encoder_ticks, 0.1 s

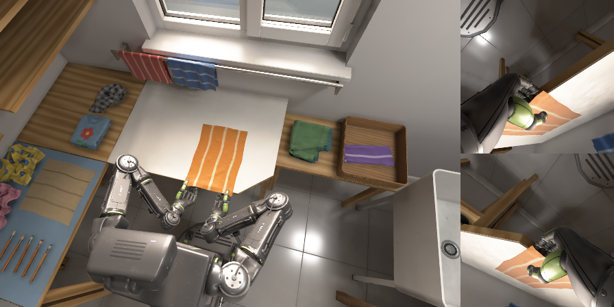R joints 71 23 -120 141 6 -111 -60, 357 -95 817, 100 1 -3, -3 0 -100, 30, tips 15 24 125, 21 69 125, 4 69 125, -13 70 122, -28 72 109. L joints 76 23 -124 142 10 -109 -56, 358 108 820, 100 0 -5, 5 0 100, 31, tips 15 -25 124, 21 -71 126, 4 -69 125, -13 -70 121, -27 -72 109. Torso joints 330. Base. Camera 142 -238 1887, 36 16 -92, 25 -97 -7
2859,2304,677,3647,2120,788,1368,30,15,24,125,21,69,125,4,69,125,-13,70,122,-28,72,109,2913,2315,642,3667,2158,811,1413,31,15,-25,124,21,-71,126,4,-69,125,-13,-70,121,-27,-72,109,330,0,0,2048

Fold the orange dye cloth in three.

2862,2304,682,3653,2125,783,1367,30,15,24,125,21,69,125,4,69,125,-13,70,122,-28,72,109,2917,2316,648,3671,2163,807,1411,30,15,-25,124,21,-69,125,4,-70,125,-13,-70,121,-28,-72,109,330,0,0,2048
